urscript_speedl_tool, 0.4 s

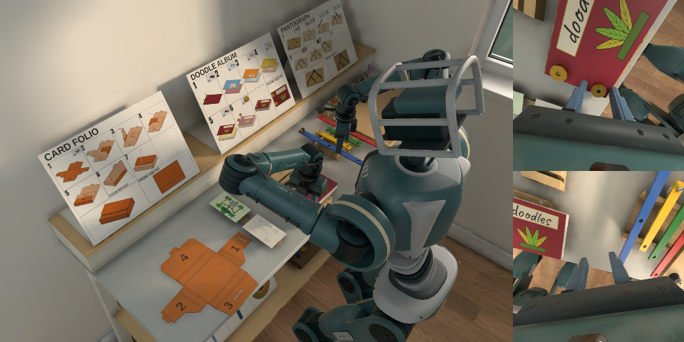R 298 1019 1195, -1 100 0, 20 0 98, 38. L 167 1086 981, 1 100 0, 87 -1 -49, 42. Base. Camera 1156, 0 69 72, 100 -1 0

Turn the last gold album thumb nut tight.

speedl(in_tool([0.000, 0.000, 0.000, 0.00, 0.00, 0.00]), a=5) # right
rq_move(167) # right
speedl(in_tool([0.000, 0.000, 0.000, 0.02, 0.00, -2.09]), a=5) # left
rq_move(158) # left
set_base([0.000, 0.000, 0.000])
